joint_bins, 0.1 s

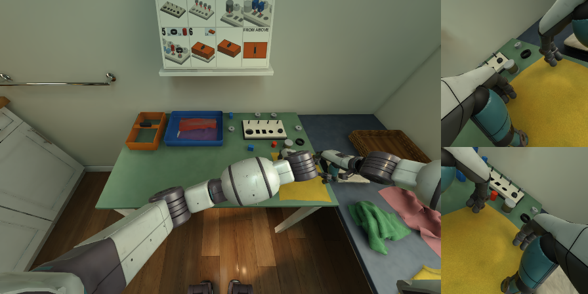R joints 69 87 -87 116 35 -30 54, 534 -466 40, 0 0 -100, 99 11 0, 77, tips 21 9 154, 30 107 155, 6 107 155. L joints 55 -1 -72 97 1 -92 63, 541 -297 41, 1 0 -100, -98 20 -1, 77, tips 21 -9 154, 30 -107 155, 6 -107 154. Torso joints 509. Base. Head 0 52. Camera 171 0 693, 61 0 -79, 0 -100 0

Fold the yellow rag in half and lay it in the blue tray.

128 128 128 128 128 128 128 166 128 128 128 128 128 128 128 128 128 128 128 128 128 128 128 128 167 128 128 128 128 128 128 128 128 128 128 128 128 128 128 128
